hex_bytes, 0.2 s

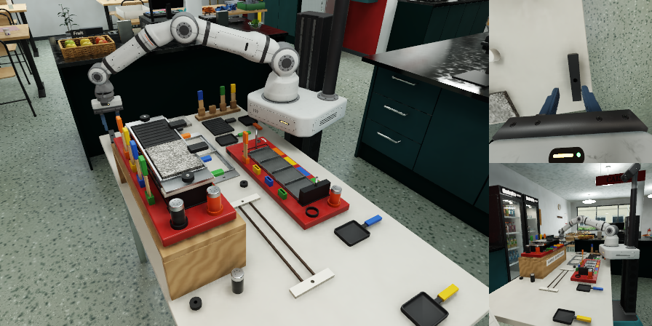R -554 628 1213, 0 100 0, -91 0 -41, 43. Base. Camera 719, 0 56 83, 100 0 0

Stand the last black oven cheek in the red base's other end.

8718668D78018007D69AC800800800
